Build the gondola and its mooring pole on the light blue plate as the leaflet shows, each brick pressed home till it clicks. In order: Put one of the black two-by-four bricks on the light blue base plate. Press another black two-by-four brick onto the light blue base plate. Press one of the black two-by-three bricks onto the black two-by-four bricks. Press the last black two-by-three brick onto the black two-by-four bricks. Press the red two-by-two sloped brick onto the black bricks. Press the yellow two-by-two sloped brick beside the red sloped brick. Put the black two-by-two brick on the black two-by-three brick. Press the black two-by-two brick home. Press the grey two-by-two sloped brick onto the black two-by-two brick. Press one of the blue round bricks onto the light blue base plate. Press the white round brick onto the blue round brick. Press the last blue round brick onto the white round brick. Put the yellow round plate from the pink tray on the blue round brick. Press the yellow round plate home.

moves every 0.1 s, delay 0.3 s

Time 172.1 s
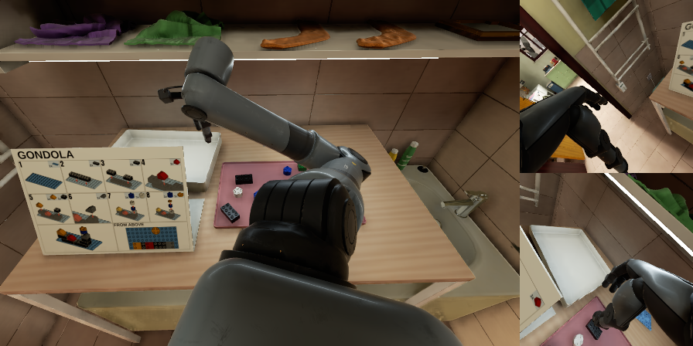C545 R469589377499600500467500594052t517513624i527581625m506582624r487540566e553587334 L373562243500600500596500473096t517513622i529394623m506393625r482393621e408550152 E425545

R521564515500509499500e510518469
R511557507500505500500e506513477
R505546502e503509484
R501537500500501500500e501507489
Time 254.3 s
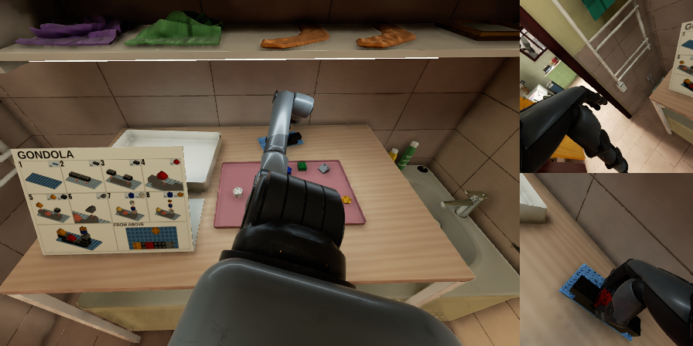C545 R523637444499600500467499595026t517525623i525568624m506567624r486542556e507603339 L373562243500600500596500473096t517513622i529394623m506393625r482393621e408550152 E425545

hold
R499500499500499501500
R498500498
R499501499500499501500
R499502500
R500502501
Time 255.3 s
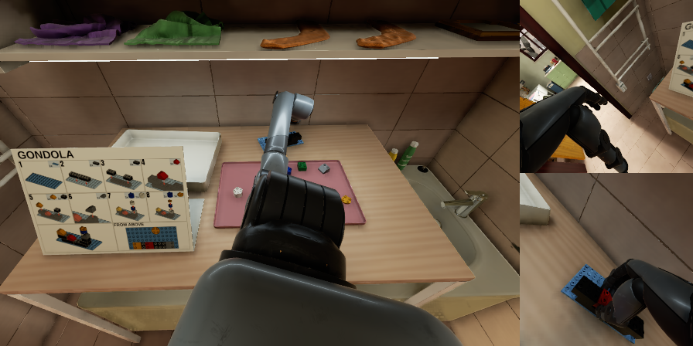C545 R522638444498600500466499594026t517525623i525568624m506567624r486542556e507604339 L373562243500600500596500473096t517513622i529394623m506393625r482393621e408550152 E425545

R500504500
R500507500
R500510500
R500512500
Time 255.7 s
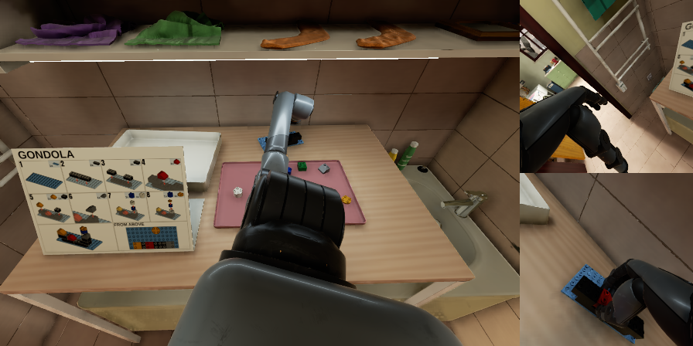C545 R522638444498600501466499594026t517525623i525568624m506567624r486542556e508603340 L373562243500600500596500473096t517513622i529394623m506393625r482393621e408550153 E425545

R500514500
hold
hold
R500511500
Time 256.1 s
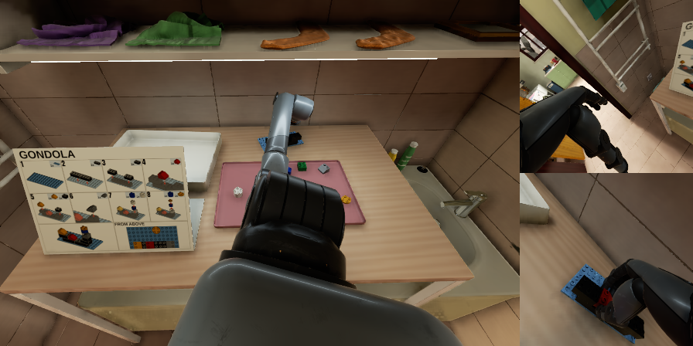C545 R523638445498600502466498594025t517526623i525568624m506567624r486542556e508603341 L373562243500600500596500473096t517513622i529394623m506393625r482393621e408550154 E425545

R500508500
R500506500
R500505500
hold
R500505500
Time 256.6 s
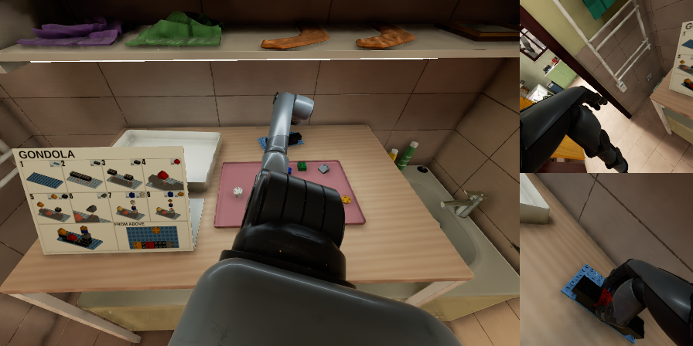C545 R523638445498600501466498594025t517526623i525568624m506567624r486542556e508603340 L373562243500600500596500473096t517513622i529394623m506393625r482393621e408550153 E425545

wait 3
R500502500
R500499500
R501498500
R502498499501500501500
hold
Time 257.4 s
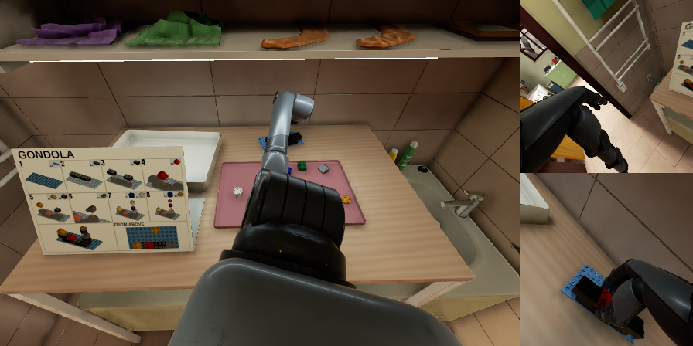C545 R522638444498600500466499594026t517525623i525568624m506567624r486542556e508603340 L373562243500600500596500473096t517513622i529394623m506393625r482393621e408550152 E425545

hold
hold
hold
hold
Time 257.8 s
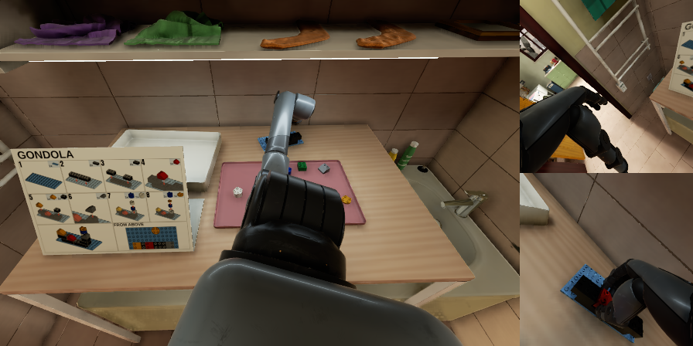C545 R523637444497600501466498594026t517525623i525568624m506567624r486542556e508604339 L373562243500600500596500473096t517513622i529394623m506393625r482393621e408550153 E425545

hold
R499500499500501499500
R499500499499501499500
hold
R499501500
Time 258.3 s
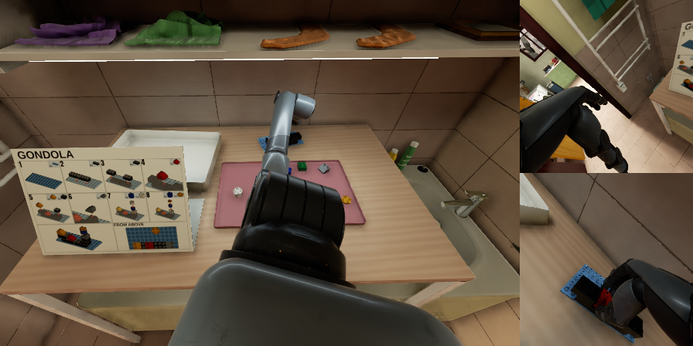C545 R523637444498600501466498594026t517525623i525568624m506567624r486542556e508604339 L373562243500600500596500473096t517513622i529394623m506393625r482393621e408550152 E425545

R499501501
R500502501
R500501501
R501502501
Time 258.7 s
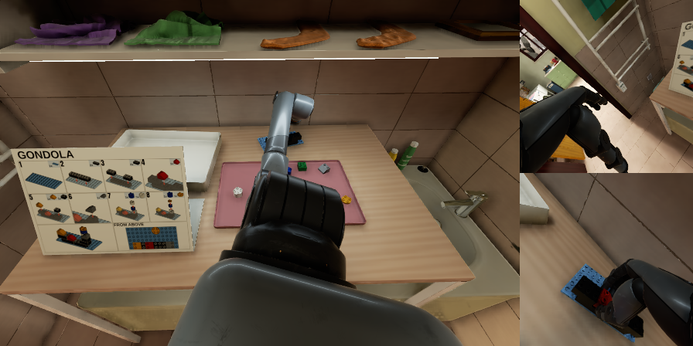C545 R522638444498600500467499594026t517525623i525568624m506567624r486542556e508604339 L373562243500600500596500473096t517513622i529394623m506393625r482393621e408550152 E425545

R501502502
hold
R499501501
R498501500
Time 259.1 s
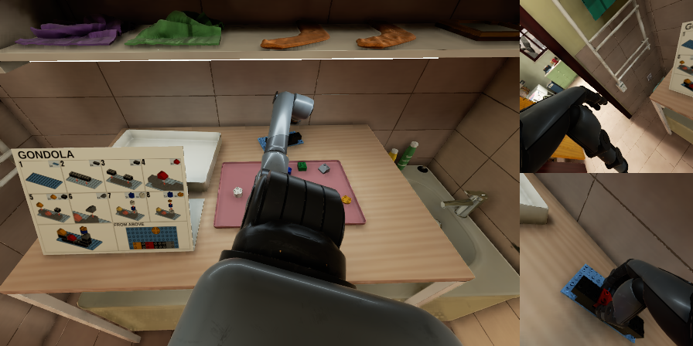C545 R523638445498600500467499594026t517525623i525568624m506567624r486542556e508603340 L373562243500600500596500473096t517513622i529394623m506393625r482393621e408550153 E425545

R498501498
R500501497
R502502498
R503502499
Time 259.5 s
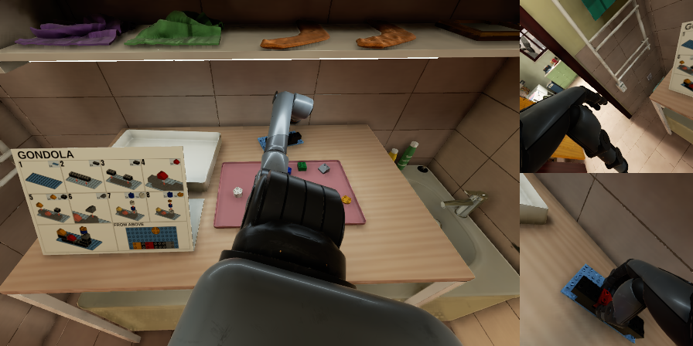C545 R522638444498600500467499594026t517526623i525568624m506567624r486542556e507603340 L373562243500600500596500473096t517513622i529394623m506393625r482393621e408550152 E425545

R502502501
R501502503
R500503502
R499504501
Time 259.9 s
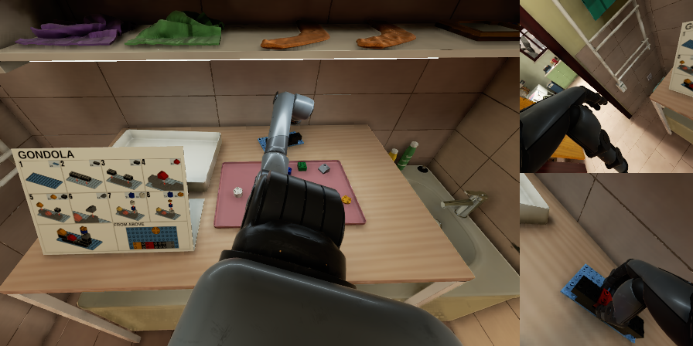C545 R523638444498600500467499594026t517525623i525568624m506567624r486542556e508604340 L373562243500600500596500473096t517513622i529394623m506393625r482393621e408550153 E425545

R499507500
R499510500
R500512501e497501500
R500514501e497501500
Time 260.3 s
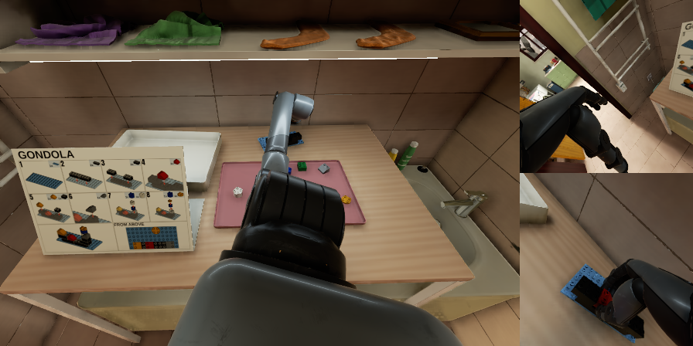C545 R523638445498600501467499594025t517525623i525568624m506567624r486542556e508603340 L373562243500600500596500473096t517513622i529394623m506393625r482393621e408550153 E425545

hold
hold
R499511501
R499508500
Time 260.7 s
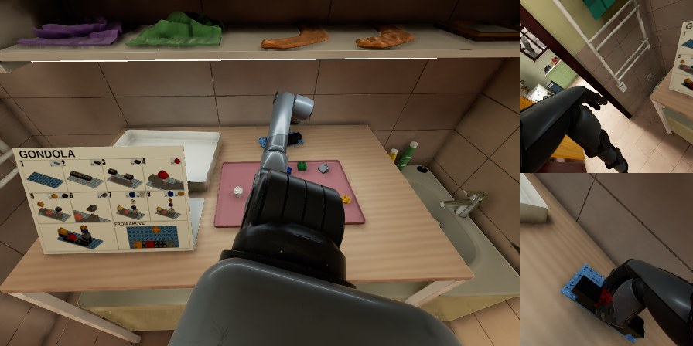C545 R523638446498600502467498594025t517525623i525568624m506567624r486542556e507603341 L373562243500600500596500473096t517513622i529394623m506393625r482393621e408550154 E425545

R499506500
R500505500
hold
R500505500
hold
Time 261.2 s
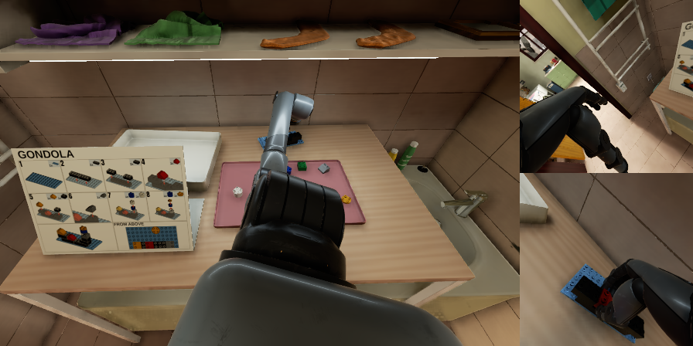C545 R523638445498600501467499594025t517525623i525568624m506567624r486542556e507603340 L373562243500600500596500473096t517513622i529394623m506393625r482393621e408550153 E425545

hold
hold
R500502500
R500499500
R501498500500500501500
R502498499501500502500
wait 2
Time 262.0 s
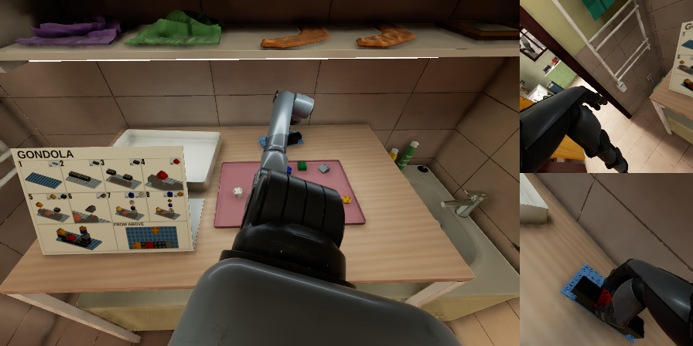C545 R523637444498600500467499594026t517525623i525568624m506567624r486542556e507603340 L373562243500600499596500473096t517513622i529394623m506393625r482393621e408550152 E425545

hold
hold
hold
hold
R499499499499499499500
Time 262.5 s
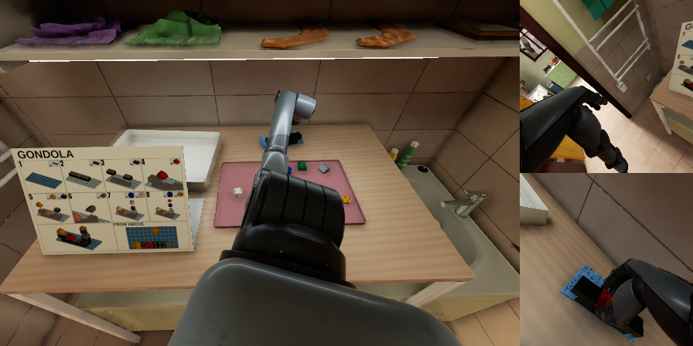C545 R523637444496600501467498594026t517525623i525568624m506567624r486542556e507603340 L373562243500600500596500473096t517513622i529394623m506393625r482393621e408550152 E425545

R499500499499499498500
hold
hold
R500501501
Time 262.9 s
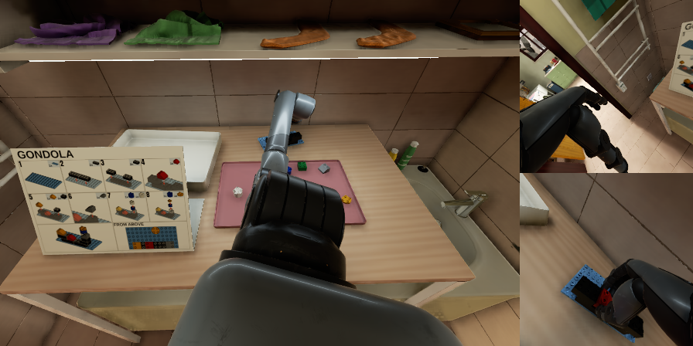C545 R523637444498600500466499594026t517525623i525568624m506567624r486542556e507603340 L373562243500600500596500473096t517513622i529394623m506393625r482393621e408550152 E425545

hold
R500502501
R500502501
R500501501
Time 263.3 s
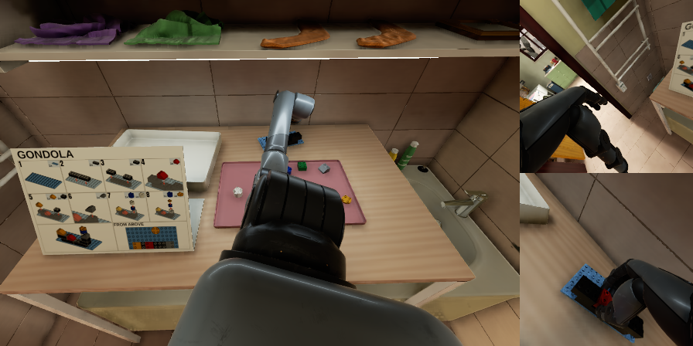C545 R523637444498600500466499594026t517525623i525568624m506567624r486542556e507603340 L373562243500600500596500473096t517513622i529394623m506393625r482393621e408550152 E425545

hold
R499501501
R498501500
R498501498
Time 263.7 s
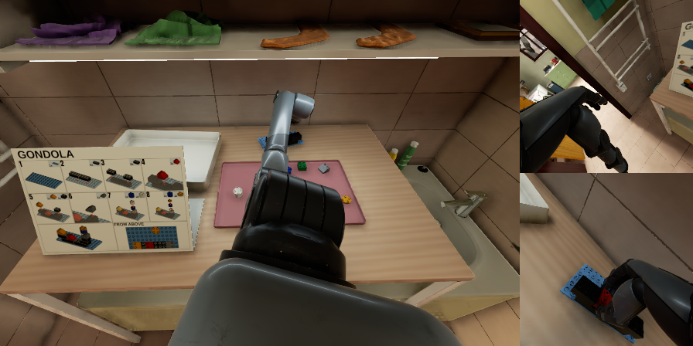C545 R523637445498600500466499594026t517525623i525568624m506567624r486542556e508602340 L373562243500600500596500473096t517513622i529394623m506393625r482393621e408550153 E425545

R500501496
R502501498
R503501500
R502501502
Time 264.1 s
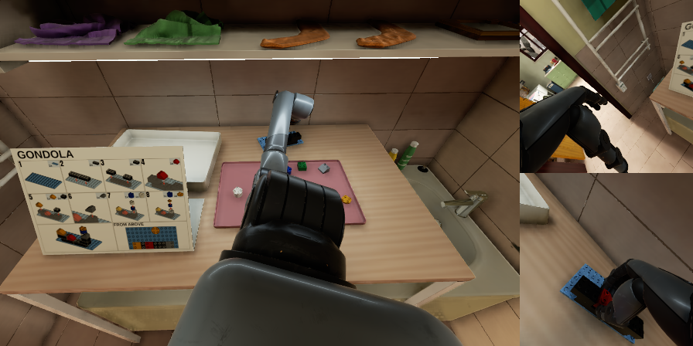C545 R522637444498600500466499594026t517525623i525568624m506567624r486542556e507603340 L373562243500600500596500473096t517513622i529394623m506393625r482393621e408550152 E425545

R501502503
R500503502
R499504501
R499507500
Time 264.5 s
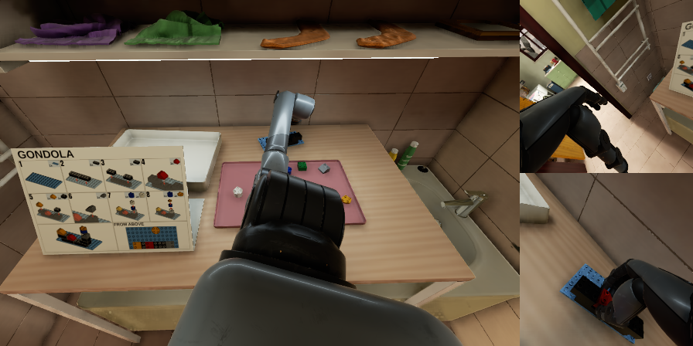C545 R523638445498600500466499594026t517525623i525568624m506567624r486542556e508603340 L373562243500600500596500473096t517513622i529394623m506393625r482393621e408550153 E425545

R499509500499500500500
R499512500
R499514500
hold
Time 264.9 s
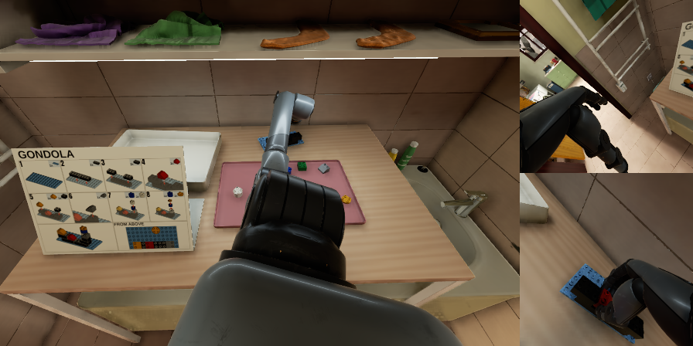C545 R523638445498600501466499594025t517525623i525568624m506567624r486542556e508603341 L373562243500600500596500473096t517513622i529394623m506393625r482393621e408550153 E425545

hold
R499511500
R499508500
R499506500
R499505500
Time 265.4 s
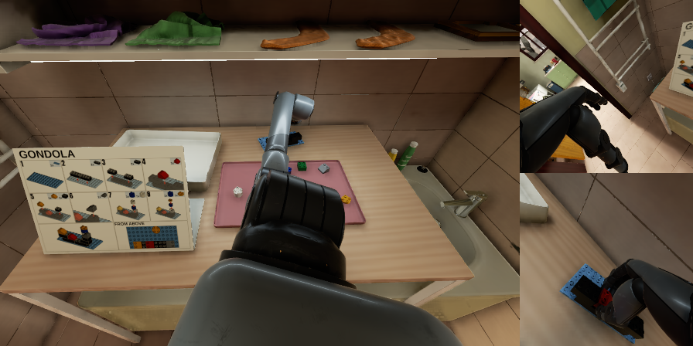C545 R523638446498600501466499594025t517525623i525568624m506567624r486542556e508603341 L373562243500600500596500473096t517513622i529394623m506393625r482393621e408550154 E425545

hold
hold
hold
hold
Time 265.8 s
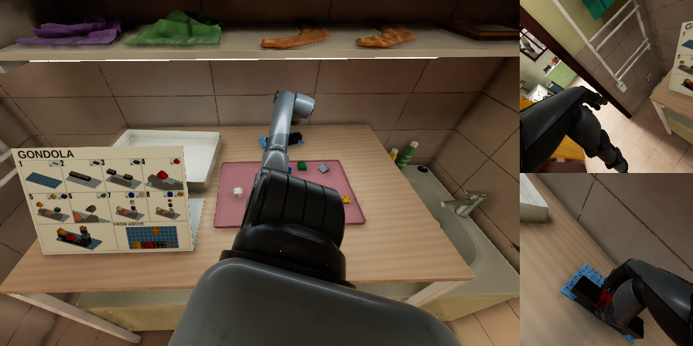C545 R523638445498600500466499594025t517525623i525568624m506567624r486542556e508602341 L373562243500600500596500473096t517513622i529394623m506393625r482393621e408550153 E425545

hold
R499501500
R500499500
R500498499
R501497498501500501500
R501498498
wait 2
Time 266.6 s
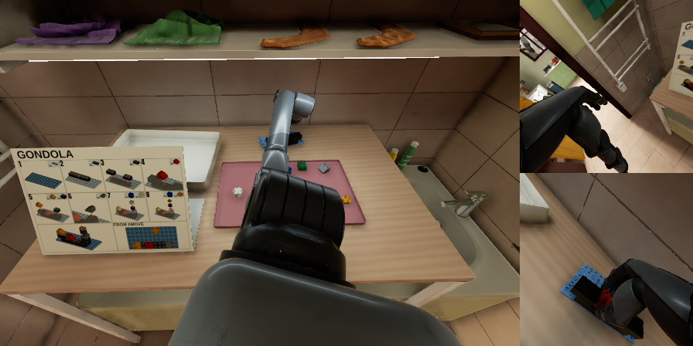C545 R523637444498600499466500594026t517525623i525568624m506567624r486542556e508603340 L373562243500600499596500473096t517513622i529394623m506393625r482393621e408550152 E425545

hold
hold
hold
R500499499
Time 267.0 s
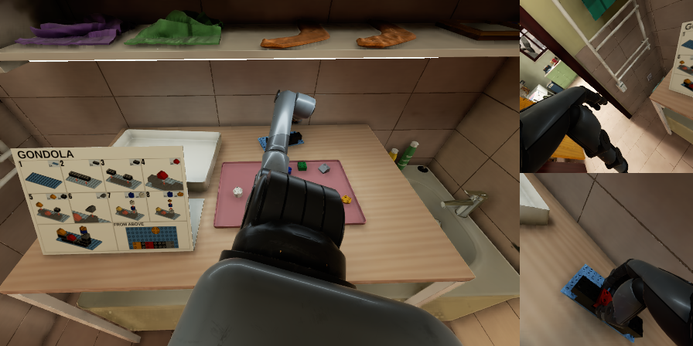C545 R523637444497600500466499594026t517525623i525568624m506567624r486542556e508603340 L373562243500600500596500473096t517513622i529394623m506393625r482393621e408550152 E425545

R499500498499500499500
R499501499
hold
R500501501
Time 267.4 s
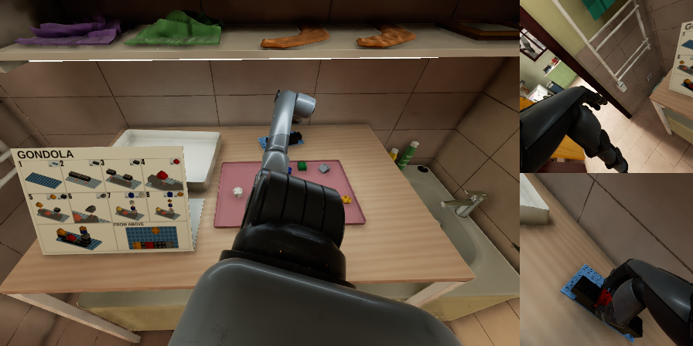C545 R523637444498600500466500594026t517525623i525568624m506567624r486542556e508603340 L373562243500600500596500473096t517513622i529394623m506393625r482393621e408550152 E425545

R500502501
R500502501
R500502501
R500501502
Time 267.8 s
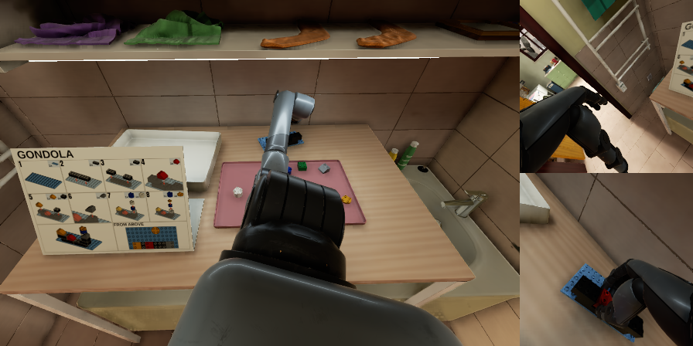C545 R523637444498600499466500594026t517525623i525568624m506567624r486542556e508603340 L373562243500600500596500473096t517513622i529394623m506393625r482393621e408550152 E425545

hold
R499501501
R498501499
R499501497
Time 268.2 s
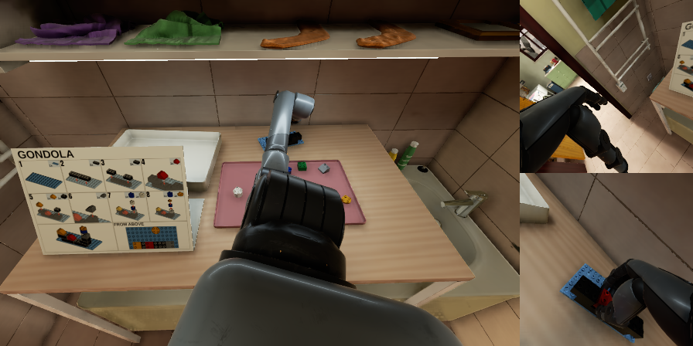C545 R523637445498600499466500594026t517525623i525568624m506567624r486542556e508602341 L373562243500600500596500473096t517513622i529394623m506393625r482393621e408550153 E425545

R500501496
R502501498
R503501500
R502501502
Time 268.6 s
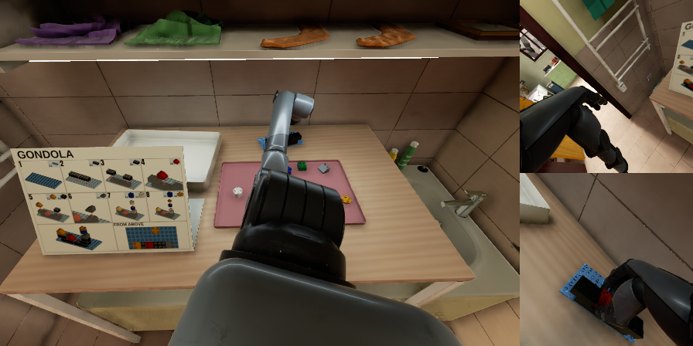C545 R523637444498600500466500594026t517525623i525568624m506567624r486542556e507603340 L373562243500600500596500473096t517513622i529394623m506393625r482393621e408550153 E425545

R501502503
R500503502
R499504501
R499507501
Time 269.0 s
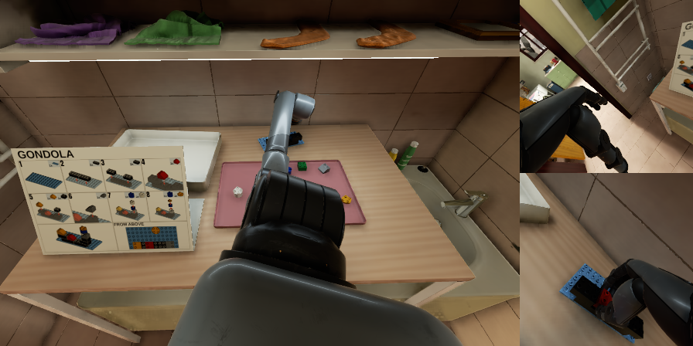C545 R523638444498600499466500594026t517525623i525568624m506567624r486542556e508603340 L373562243500600500596500473096t517513622i529394623m506393625r482393621e408550153 E425545

R499510500
R499512500
R499514500
R499514500499500500500
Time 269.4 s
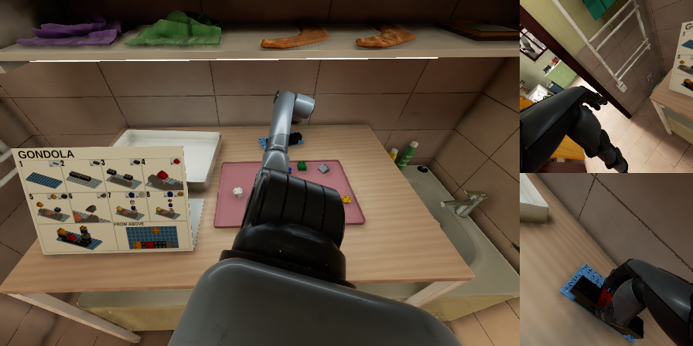C545 R523638445498600500466499594025t517525623i525568624m506567624r486542556e508603341 L373562243500600500596500473096t517513622i529394623m506393625r482393621e408550153 E425545

hold
R499511501
R499508501
R499506500
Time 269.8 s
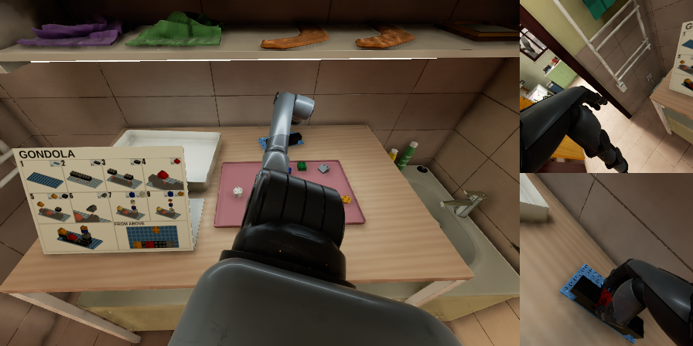C545 R523638445498600501466498594025t517525623i525567624m506567624r486542556e508603341 L373562243500600500596500473096t517513622i529394623m506393625r482393621e408550154 E425545

R499505500
hold
hold
hold
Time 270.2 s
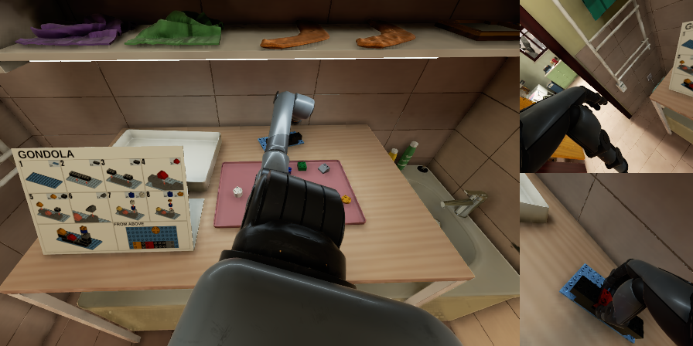C545 R523638445498600500466499594025t517525623i525567624m506567624r486542556e508603340 L373562243500600500596500473096t517513622i529394623m506393625r482393621e408550153 E425545

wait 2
R500502500
R500499500
R500498499500500501500
R501498497
R501498497501499501500
hold
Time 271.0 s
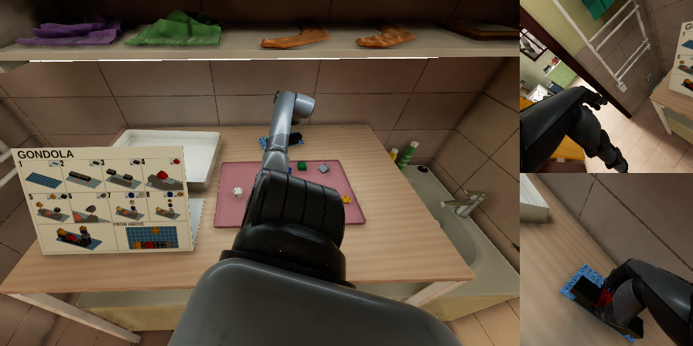C545 R523637444498600500466500594026t517525623i525568624m506567624r486542556e508603340 L373562243500600500596500473096t517513622i529394623m506393625r482393621e408550152 E425545

hold
hold
hold
hold
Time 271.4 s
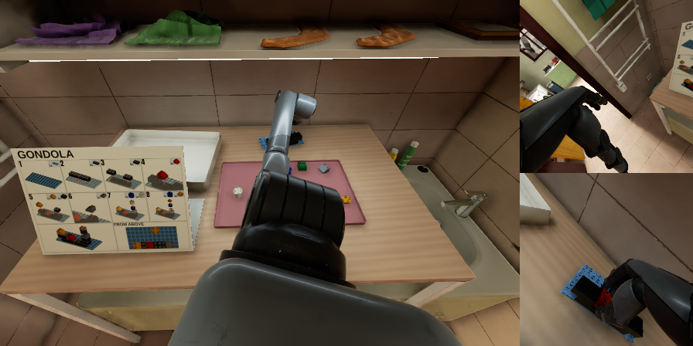C545 R523637443497600501465498594026t517525623i525568624m506567624r486542556e508604340 L373562243500600500596500473096t517513622i529394623m506393625r482393621e408550153 E425545

hold
R499500499499501499500
hold
R499501500499500499500
hold
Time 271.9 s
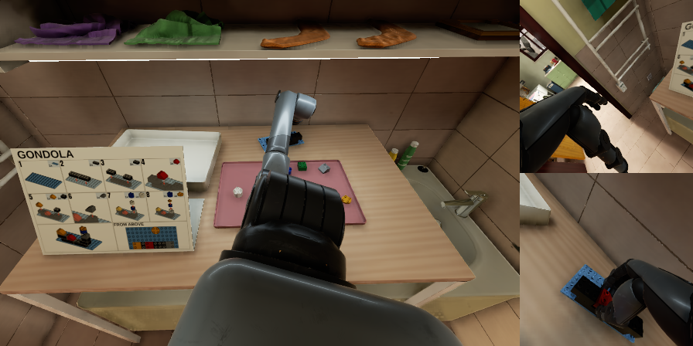C545 R523637443497600500465499594026t517525623i525568624m506567624r486542556e508604339 L373562243500600500596500473096t517513622i529394623m506393625r482393621e408550153 E425545

R500501500
R500501501
R500502501
R500502501
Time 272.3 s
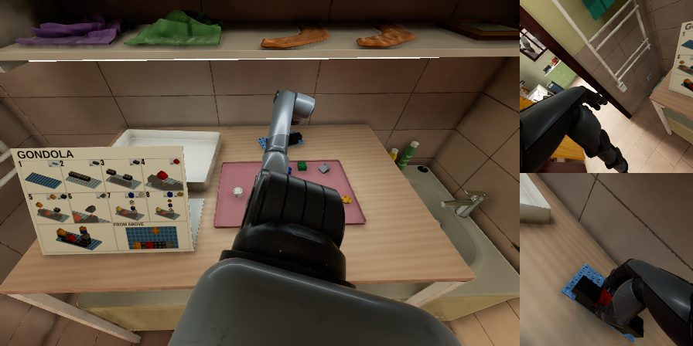C545 R523637443498600499466500594026t517525623i525568624m506567624r486542556e508603340 L373562243500600500596500473096t517513622i529394623m506393625r482393621e408550152 E425545

R500501501
R500500502
R499500501
R498501499
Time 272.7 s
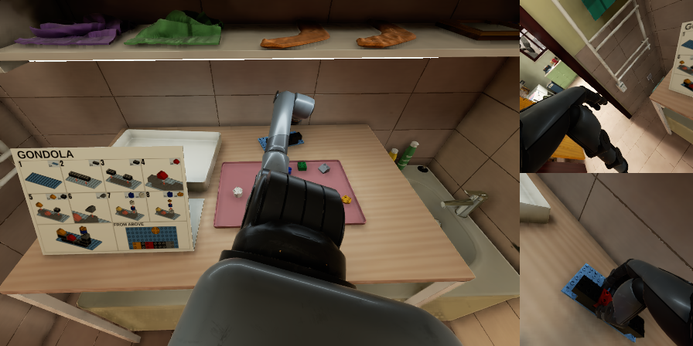C545 R523638444498600499466500594026t517525623i525568624m506567624r486542556e508603340 L373562243500600500596500473096t517513622i529394623m506393625r482393621e408550153 E425545

R499501497
R500501496
R502501498
R503501501
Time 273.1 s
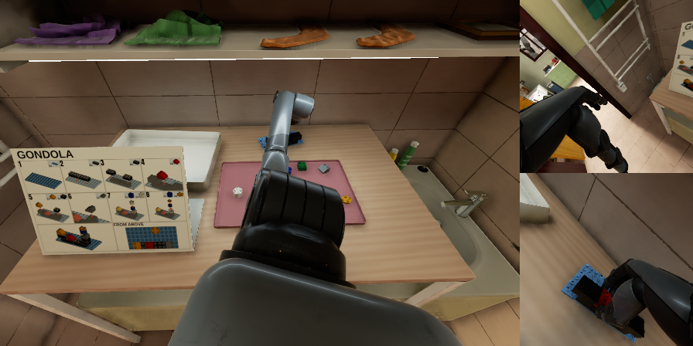C545 R523638444498600499466500594026t517525623i525568624m506567624r486542556e508603340 L373562243500600500596500473096t517513622i529394623m506393625r482393621e408550152 E425545

R502501502
R501501502
R500502502
R499504501
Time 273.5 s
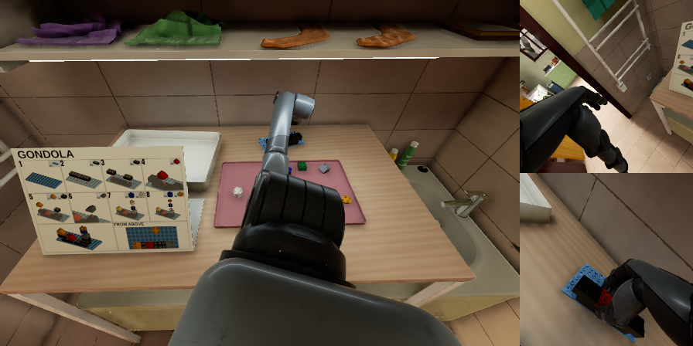C545 R523638443498600499466500594026t517525623i525568624m506567624r486542556e508603340 L373562243500600500596500473096t517513622i529394623m506393625r482393621e408550153 E425545

R499506500
R499509500
R500511500
R500510500
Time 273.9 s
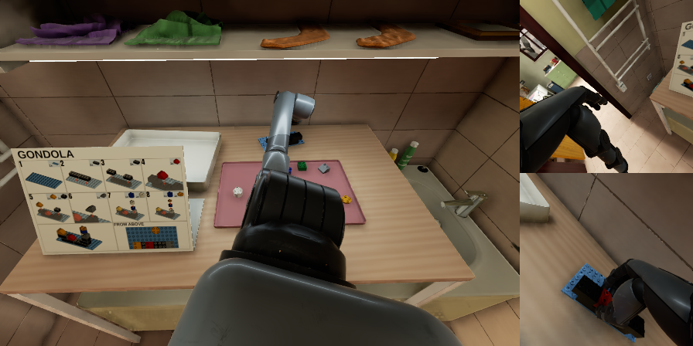C545 R523638444498600500466500594026t517525623i525568624m506567624r486542556e508603340 L373562243500600500596500473096t517513622i529394623m506393625r482393621e408550153 E425545

R499510500
hold
R499507500
R500504500
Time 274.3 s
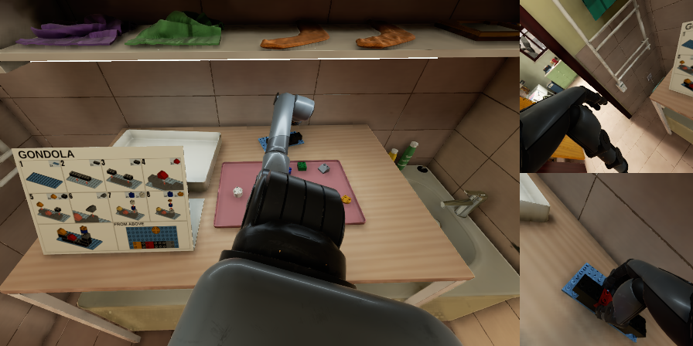C545 R523639445498600500466499594025t517525623i525567624m506567624r486542556e508603340 L373562243500600500596500473096t517513622i529394623m506393625r482393621e408550153 E425545

R500503501e497498501
R499501500
R499501500
hold
